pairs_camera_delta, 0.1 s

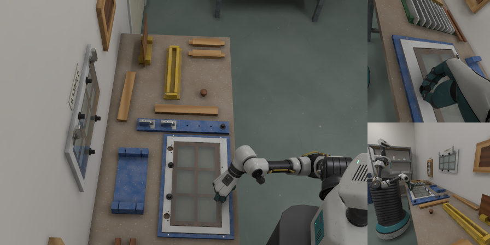R 166 310 1766, -4 56 82, -72 55 -42, 7, tips 14 35 124, 23 56 124, 5 57 124, -10 43 56, -22 42 51. Base. Camera 1657, 3 -57 -82

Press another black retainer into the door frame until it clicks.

position x=+3 y=+8 z=+13 rotation rx=-0.2 ry=+0.8 rz=-0.5 grip=-7 thumb thumb_x=+3 thumb_y=+18 thumb_z=-6 index index_x=-1 index_y=-8 index_z=-3 middle middle_x=+0 middle_y=-7 middle_z=-3 ring ring_x=+0 ring_y=+0 ring_z=+0 little little_x=+1 little_y=-1 little_z=+1 | base forward=+0 left=+0 turn_left=+0.0
